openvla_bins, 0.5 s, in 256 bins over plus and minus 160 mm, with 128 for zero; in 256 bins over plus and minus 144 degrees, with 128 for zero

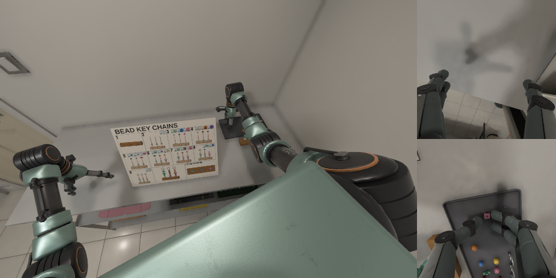R 123 -95 856, 0 58 81, -8 -81 58, 15, tips 0 -16 146, 12 16 146, -12 15 147. L -512 194 610, 0 58 81, 90 -36 26, 126, tips 0 75 145, 12 -74 147, -12 -74 147. Base. Camera 1486, 0 -58 -81

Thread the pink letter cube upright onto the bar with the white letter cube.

128 137 141 128 128 128 30 128 128 128 128 128 128 128 128 128 128 128 128 128 128 128 255 128 128 128 128 128 128 128 128 128 128 128 128
